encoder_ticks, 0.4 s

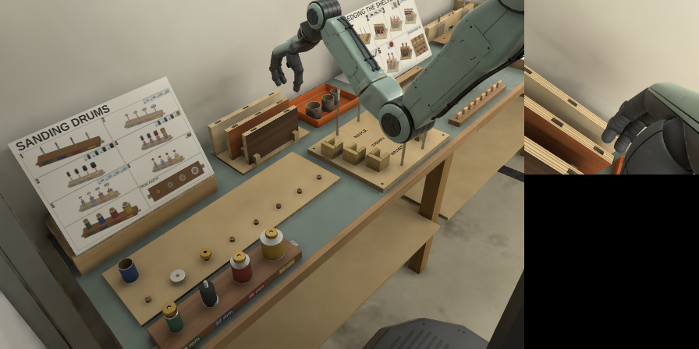R joints 11 25 100 5 -87 -7, 706 -84 218, 2 -1 -100, 100 -4 2, 46, tips 19 23 149, 31 89 150, 8 89 150, -13 48 79. Torso joints 766. Base. Camera -126 736 815, 60 -49 -63, -68 -72 -9
2173,2332,3191,2104,1053,1967,46,19,23,149,31,89,150,8,89,150,-13,48,79,766,0,0,2048

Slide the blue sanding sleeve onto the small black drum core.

2056,2304,3238,2096,1031,1987,46,19,23,149,31,89,150,8,89,150,-14,49,79,766,0,0,2048
